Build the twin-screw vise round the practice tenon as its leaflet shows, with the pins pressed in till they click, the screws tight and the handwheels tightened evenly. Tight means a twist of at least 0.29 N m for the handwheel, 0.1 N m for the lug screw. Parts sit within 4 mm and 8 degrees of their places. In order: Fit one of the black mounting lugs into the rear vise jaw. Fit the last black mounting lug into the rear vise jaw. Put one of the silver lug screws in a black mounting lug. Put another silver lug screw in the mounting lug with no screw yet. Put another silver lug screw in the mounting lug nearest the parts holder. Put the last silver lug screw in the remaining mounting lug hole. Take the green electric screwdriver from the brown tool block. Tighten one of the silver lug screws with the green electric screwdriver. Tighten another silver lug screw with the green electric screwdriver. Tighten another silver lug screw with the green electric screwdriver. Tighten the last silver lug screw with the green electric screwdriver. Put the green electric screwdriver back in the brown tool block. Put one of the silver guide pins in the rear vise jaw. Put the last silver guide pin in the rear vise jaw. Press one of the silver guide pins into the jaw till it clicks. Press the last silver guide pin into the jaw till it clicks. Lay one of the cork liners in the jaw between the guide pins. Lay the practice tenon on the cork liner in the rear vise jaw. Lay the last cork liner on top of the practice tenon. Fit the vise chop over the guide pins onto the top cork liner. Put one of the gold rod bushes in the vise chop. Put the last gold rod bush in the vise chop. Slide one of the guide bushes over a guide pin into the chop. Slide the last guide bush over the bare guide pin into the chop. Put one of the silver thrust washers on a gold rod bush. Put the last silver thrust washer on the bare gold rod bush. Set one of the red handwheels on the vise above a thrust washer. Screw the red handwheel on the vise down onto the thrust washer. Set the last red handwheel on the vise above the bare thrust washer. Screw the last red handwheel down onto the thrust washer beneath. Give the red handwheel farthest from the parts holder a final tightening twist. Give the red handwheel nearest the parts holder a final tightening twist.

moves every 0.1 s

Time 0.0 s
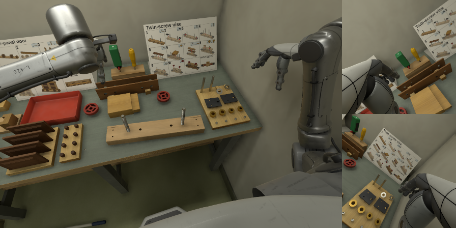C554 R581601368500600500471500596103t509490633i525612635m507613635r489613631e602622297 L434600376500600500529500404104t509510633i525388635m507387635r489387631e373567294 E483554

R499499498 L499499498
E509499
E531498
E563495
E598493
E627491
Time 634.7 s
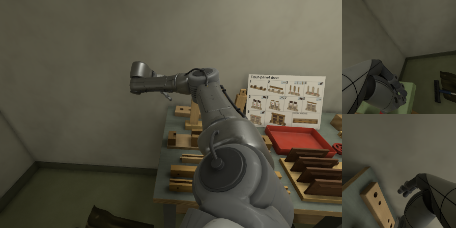C535 R497610459567573488516501599099t509493634i525608636m507609635r489544571e525560380 L355592250500600500561500421000t518455634i526445635m506447635r489455565e373553140 E443534

R532515515e509504500
R532517513
R532516512501500500500
R532517511501500500500
R532516510
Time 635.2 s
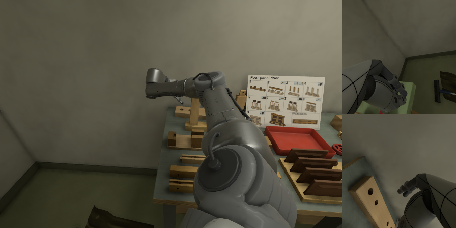C535 R513620466568573489516501599099t509493634i525608636m507609635r489544571e531563380 L355593250500600500561500421000t518455634i526445635m506447635r489455565e372553140 E443534

R533516510
R532515510
R531514510
R529514509
R524511507
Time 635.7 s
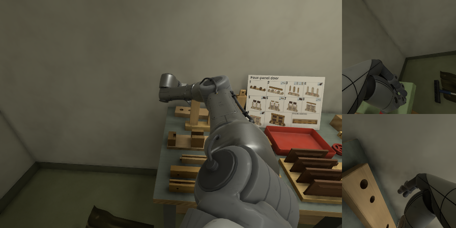C535 R527627472567573489516501599099t509493634i525608636m507609635r489544571e536566379 L355592250500600500561500421000t518455634i526445635m506447635r489455565e372553140 E443534

R519508506
R511504503
hold
R500498498
hold
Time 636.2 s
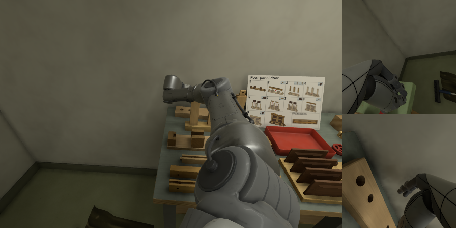C535 R532630473567573489516500599099t509493634i525608636m507609635r489544571e536568378 L354593250500600500561500421000t518455634i526445635m506447635r489455565e372553140 E443534

R501499498m500499500
R504505499t500501500
R507512499t500506501i500498500m500497500r500500499
R510517498t500502500m500498500r500499500
R511520498t500502500i500499500m500498500
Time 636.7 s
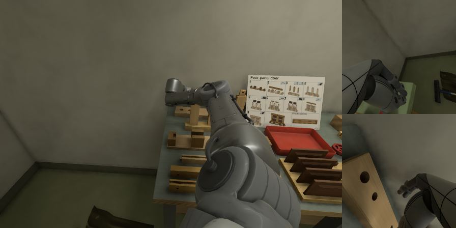C535 R535636473568573489516500599093t510497635i525606636m507606635r489543571e537570378 L354592250500600500561500421000t518455634i526445635m506447635r489455565e372553140 E443534

R510519498t500507501i500497501m500496500r500500498e498509498
R509517498t500498500i500501500m501500500r500501500
R507514498t500497499i500501499m500501500r500500501
R506513498
R506512498
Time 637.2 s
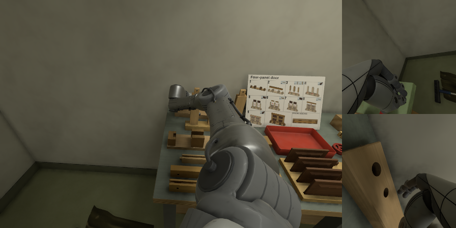C535 R539644473567573489516500599094t510496634i525607635m507606635r489543571e536574377 L354592250500600500561500421000t518455634i526445635m506447635r489455565e372552140 E443534

R505512498
R505511498501500500500
R504510498
R503506498
hold
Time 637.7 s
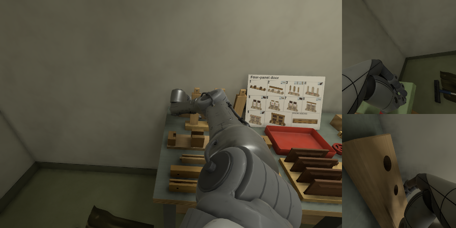C535 R541649473567573489516500599095t510495634i525607635m507606635r489543572e535578377 L354592250500600500561500421000t518455634i526445635m506447635r489455565e372552140 E443534

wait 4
R500497498
hold
hold
hold
R500500499t500502500i500497500m500498500
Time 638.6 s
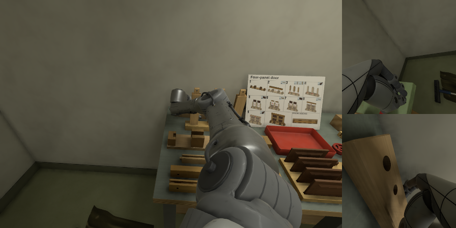C535 R541649473567573490516500599095t510495634i525607635m507606635r489543572e536578377 L354592250500600500561500421000t518455634i526445635m506447635r489455565e372552140 E443534

R500501499t501505500i500495500m500496500
Rt500510501i500495501m500495500r500501499
Rt500501500i500498500m500499500r500501500
Rt500504500i500497500m500498500
Rt500498500i500499500m501500500
Rt500500499i500499500m500498500
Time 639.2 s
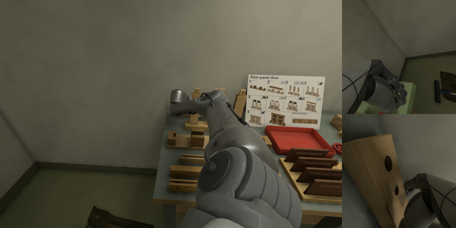C535 R541650473567573490516500599083t511502634i525601636m507602635r489544571e535579377 L354592250500600500561500421000t518455634i526445635m506447635r489455565e372552140 E443534

Rt500502500i500497500m500496500
Rt501504500i500496500m500495500r500499500
Rt501505500i500495500m500495500
Rt501504500i501500500m500499500
Rt500506500i500497500m500497499
Rt501520500i499490501m500490499r500500497
Rt502534497i499482500m500483498
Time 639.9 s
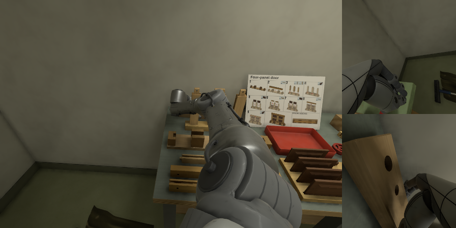C535 R541650473567573490516500599076t511505634i526597635m507598635r489543571e535579377 L354592250500600500561500421000t518455634i526445635m506447635r489455565e372552140 E443534

Rt502537496i499481500m499482498r500500497
Rt502538494i499480499m499481497r500500497
Rt502538494r500500497
Rt502537494r500500497
Rt502537494r500501497
R500498498t502537494r500501497
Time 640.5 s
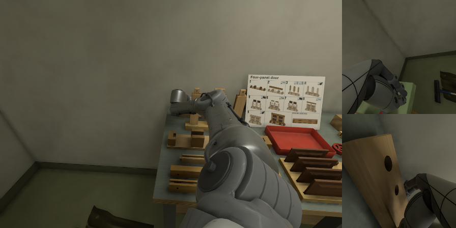C535 R541650473567573489516500599073t511506634i526596636m507597635r489543565e535579377 L354592250500600500561500421000t518455634i526445635m506447635r489455565e372552140 E443534

R498493498t502537494r500501497
R497488499t502537494r500501497
R497484499500500500500t502537494
R497482498t502537494r500501499
R494480498t502537494r500502499
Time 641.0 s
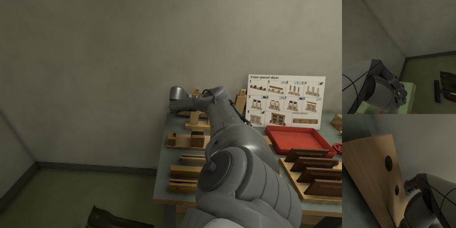C535 R539645473567573490516500599073t511507634i526596636m507597635r489545561e537576377 L354592249500600500561500421000t518455634i526445635m506447635r489455565e372552139 E443534

R494479499t502537494
R491478498t502537494
R489475498t502537494
R487472498t502537494
R487472498t502537495i498480499
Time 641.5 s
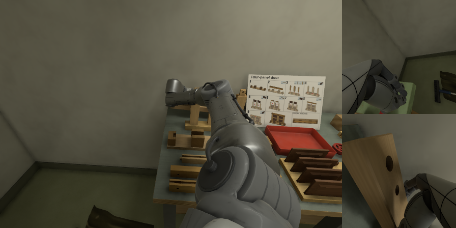C535 R534634473567573490516500599073t511507634i526596636m507597635r489547560e537570378 L354592249500600500561500421000t518455634i526445635m506447635r489455565e372552139 E443534

R486474497t502537495
R487473498t502537494e492489503
R488473498t502537494e492490503
R488474498t502537494e492490501
R489478497t502537494
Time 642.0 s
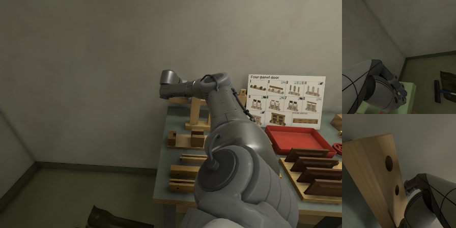C535 R527623473567573490516500599073t511506634i526596636m507597635r489547560e536564379 L354592249500600500561500421000t518455634i526445635m506447635r489455565e372552139 E443534

R491482498t502537494
R495488498t502537495
Rt502537495
Rt502537494
Rt502537494
Rt502537494
Rt502537495
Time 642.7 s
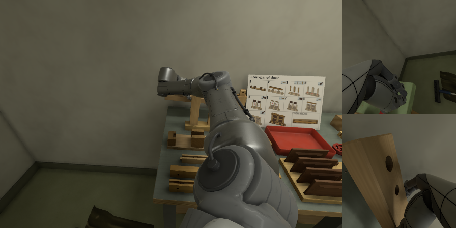C535 R526620473567573489516500599073t511506634i526596636m507597635r489547560e535562379 L354592249500600500561500421000t518455634i526445635m506447635r489455565e372552139 E443534

Rt502537495
R500496497t502537495
Rt502537494m500481497
Rt502537494
Rt502537495
Rt502537495
R499491498t502537495
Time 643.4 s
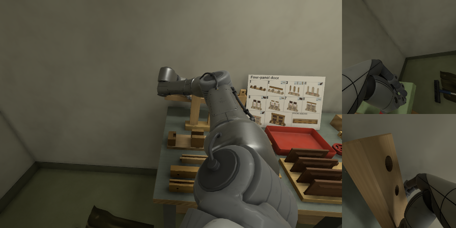C535 R526620473567573489516500599073t511506634i526596636m508597635r489547560e535562379 L354592249500600500561500421000t518455634i526445635m506447635r489455565e372552139 E443534

R496481497t502537495
R493469497t502537495
R491460496t503538495
R489456495t503538495
R489455495t503538495
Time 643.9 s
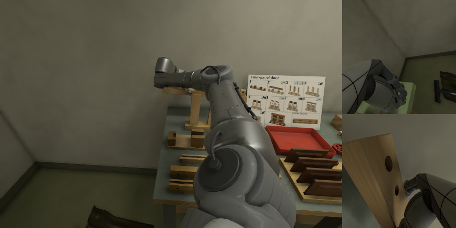C535 R522606472567573490516500599073t511506634i526596636m508596635r489547560e535556379 L354592249500600500561500421000t518455634i526445635m506447635r489455565e372552139 E443534

R490455496t503538494
R490455496t503538494
R489455496t503538494
R489455495t503538495
R487457492t503538495e487486500
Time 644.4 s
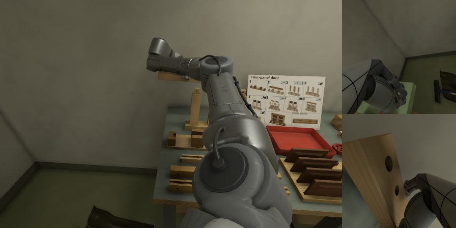C535 R516584471567573489516500599073t511506634i526596636m508596635r489547560e532549379 L355592249500600500561500421000t518455634i526445635m506447635r489455565e372552139 E443534

R485459488t503538494e488485500
R481465481500498499500t503538494e496486498
R476473471500493499500t503538494
R473483463500491500500t504537495m498481498
R473491459499490500500t504537495
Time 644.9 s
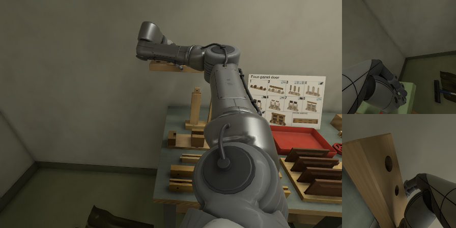C535 R507570462568573494509499600073t511506634i526596636m508596635r489547560e536541378 L355591249500600500561500421000t518455634i526445635m506447635r489455565e372552139 E443534

R472497459499491500500t504538494
R471499458499491500500t504538494m499481497
R470500459499491500500t504538494
R470500459499491500500t504538494
R471501460499490500500t504538494e499498500
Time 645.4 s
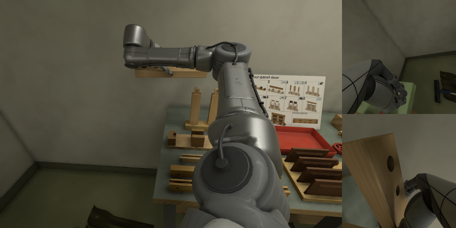C535 R493569443568573506492499600073t511506634i526596636m507596636r489547560e541539377 L355592250500600500561500421000t518455634i526445635m506447635r489455565e372552140 E443534

R471502461500487500500t504538494
R472503462500484500500t504538494
R471505462500482500500t504537494
R471506463500481501500t504538494
R471506464500480501500t504538494
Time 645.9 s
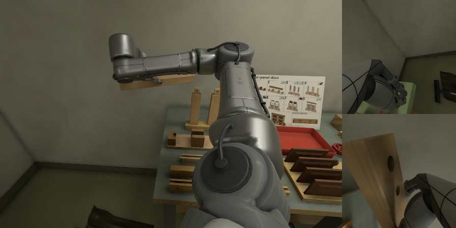C535 R478572425564573525466498594073t511506634i526596636m507596636r489547560e543539376 L355592250500600500561500421000t518455634i526445635m506447635r489455565e372552140 E443534

R471507464500480501500t504537495
R471507464501480500500t504537495
R471507465501481500500t504537494e493505503
R473507467500482500500t504538494i497481499e492505503
R476506471500484501500t504538494e492503502
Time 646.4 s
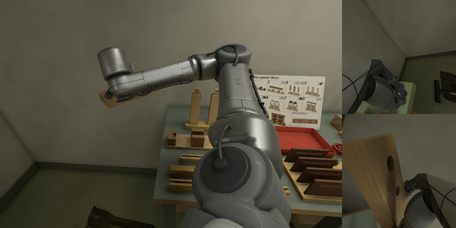C535 R462577408550572548434497575073t511506634i526596636m507596636r489547560e542541377 L355592250500600500561500421000t518455634i526445635m506447635r489455565e372552140 E443534

R479505474500486501500t504538494
R483504478500488500500t504537494
R486503482500490500500t504537494
R491501488500493500500t504537494
Rt504537495
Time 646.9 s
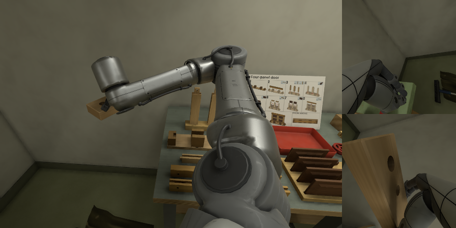C535 R453579399540572557421496561073t511506634i525596636m507596636r489547560e539542378 L355591250500600500561500421000t518455634i526445635m506447635r489455565e372552140 E443534

Rt504537495
Rt504537495
Rt504538494
Rt504538494
Rt504538494
R501498499t504537495
Rt504537495
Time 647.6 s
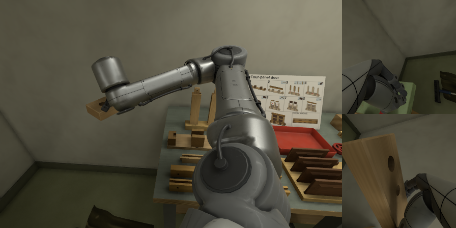C535 R453579399539572557420496560073t511506634i525596636m507596636r489547560e540542378 L355592250500600500561500421000t518455634i526445635m506447635r489455565e372552140 E443534

Rt504537494
Rt504538494
R501497498501500500500t504538494
Rt504537495 E502499
Rt504537495 E517497
R500498498t504537494 E542493
Rt504537494i499481499 E564489
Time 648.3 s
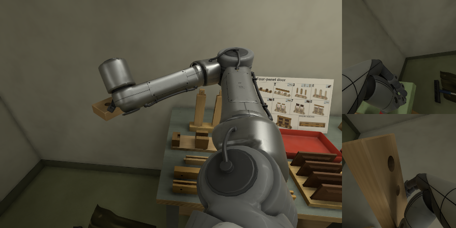C534 R462580401542572555423496564073t511506634i525596636m507596636r489547560e547542375 L356592257500600500556500417000t518455634i526445635m506447635r489455565e368552147 E446534

Rt504537494 E568488
Rt503537495 E550491
Rt503537495
Rt504537495
Rt504538494
